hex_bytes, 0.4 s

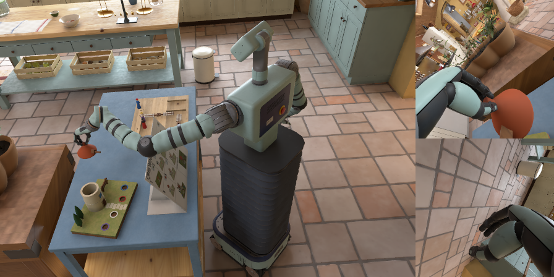R 469 1477 1690, 78 61 12, -41 36 84, 30, tips 13 18 105, 17 61 105, 4 60 106. L -652 1008 1081, -18 98 -3, 97 19 18, 6, tips 13 -28 105, 17 -46 105, 4 -48 106. Base. Camera 2134, -4 68 73, 100 6 0

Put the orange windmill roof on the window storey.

8027FF7FC800800800A0D8008008008008008008008008003427CE9047F47D0703FFF800800800800800800800800800800800800
